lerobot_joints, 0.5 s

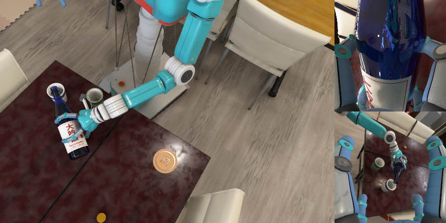R joints 42 44 -25 127 85 -60 87, 394 -53 1071, 16 90 -41, 97 -23 -12, 126, tips 0 -73 123, 72 0 123, 0 72 123, -72 0 123. L joints 24 14 -6 76 -140 38 -147, 638 230 785, 79 -37 -48, -59 -67 -46, 96, tips 0 56 123, 53 0 124, 0 -53 123, -52 0 123. Torso joints 435. Camera 683 649 1737, -36 -22 -91, -72 69 12
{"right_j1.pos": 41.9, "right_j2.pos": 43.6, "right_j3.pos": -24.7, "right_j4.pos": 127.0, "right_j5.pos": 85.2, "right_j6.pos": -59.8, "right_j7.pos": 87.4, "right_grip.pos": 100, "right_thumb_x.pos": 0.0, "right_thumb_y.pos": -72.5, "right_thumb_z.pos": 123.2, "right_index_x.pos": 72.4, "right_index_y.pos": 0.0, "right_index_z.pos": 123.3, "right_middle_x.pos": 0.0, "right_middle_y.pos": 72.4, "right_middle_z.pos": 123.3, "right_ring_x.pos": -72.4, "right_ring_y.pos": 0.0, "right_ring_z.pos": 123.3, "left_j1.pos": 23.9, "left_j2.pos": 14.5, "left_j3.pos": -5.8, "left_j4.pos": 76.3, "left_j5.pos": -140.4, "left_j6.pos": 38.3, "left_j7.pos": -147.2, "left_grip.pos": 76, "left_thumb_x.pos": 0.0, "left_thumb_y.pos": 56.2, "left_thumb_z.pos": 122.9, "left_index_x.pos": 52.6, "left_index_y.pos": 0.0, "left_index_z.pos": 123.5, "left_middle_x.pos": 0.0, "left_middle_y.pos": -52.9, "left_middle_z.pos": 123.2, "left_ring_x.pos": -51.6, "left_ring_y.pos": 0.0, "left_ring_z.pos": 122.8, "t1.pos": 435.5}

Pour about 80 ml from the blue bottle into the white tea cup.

{"right_j1.pos": 41.8, "right_j2.pos": 43.6, "right_j3.pos": -24.6, "right_j4.pos": 127.2, "right_j5.pos": 85.2, "right_j6.pos": -59.8, "right_j7.pos": 87.5, "right_grip.pos": 100, "right_thumb_x.pos": 0.0, "right_thumb_y.pos": -72.5, "right_thumb_z.pos": 123.2, "right_index_x.pos": 72.3, "right_index_y.pos": 0.0, "right_index_z.pos": 123.3, "right_middle_x.pos": 0.0, "right_middle_y.pos": 72.3, "right_middle_z.pos": 123.3, "right_ring_x.pos": -72.3, "right_ring_y.pos": 0.0, "right_ring_z.pos": 123.3, "left_j1.pos": 22.7, "left_j2.pos": 16.1, "left_j3.pos": -4.6, "left_j4.pos": 78.4, "left_j5.pos": -133.0, "left_j6.pos": 40.8, "left_j7.pos": -145.9, "left_grip.pos": 64, "left_thumb_x.pos": 0.0, "left_thumb_y.pos": 21.7, "left_thumb_z.pos": 118.0, "left_index_x.pos": 6.5, "left_index_y.pos": 0.0, "left_index_z.pos": 110.5, "left_middle_x.pos": 0.0, "left_middle_y.pos": -6.8, "left_middle_z.pos": 110.3, "left_ring_x.pos": -7.4, "left_ring_y.pos": 0.0, "left_ring_z.pos": 111.1, "t1.pos": 435.7}
